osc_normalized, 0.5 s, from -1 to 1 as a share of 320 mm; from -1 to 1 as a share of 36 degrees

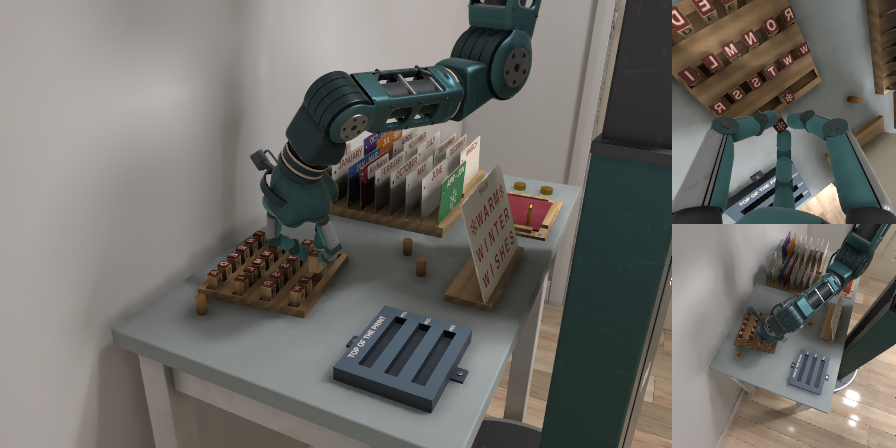R 247 269 77, 11 -39 -91, -72 -67 20, 15, tips 0 -18 152, 11 6 151, -14 8 152. Base. Camera -238 854 472, 55 -72 -43, -80 -60 -1

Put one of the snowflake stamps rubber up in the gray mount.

[-0.356, 0.224, 0.019, -0.025, -0.011, -0.123, 0.86, 0.000, 0.000, 0.000, 0.000, 0.000, 0.000, 0.000, 0.000, 0.000, 0.000, 0.000, 0.000]
